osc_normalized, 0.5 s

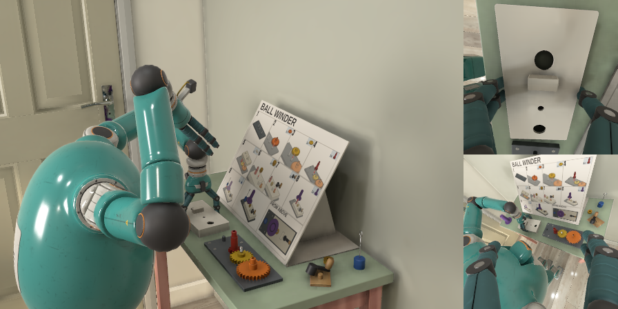R 222 -197 1336, 44 60 -67, 55 -77 -32, 126, tips 0 -75 146, 12 74 147, -12 74 147. L 329 202 922, 1 0 -100, 98 20 1, 103, tips 0 62 146, 12 -58 146, -12 -58 147. Base. Camera -35 -1433 1722, 27 90 -33, 96 -29 -3

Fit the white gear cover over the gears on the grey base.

[0.000, 0.000, 0.000, 0.000, 0.000, 0.000, -1.00, 0.000, 0.000, 0.000, 0.000, 0.000, 0.000, 0.000, 0.000, 0.000, 0.005, -0.037, 0.133, -0.001, 0.001, -0.268, -0.40, 0.000, 0.000, 0.000, 0.000, 0.000, 0.000, 0.000, 0.000, 0.000, 0.000, 0.000, 0.000]
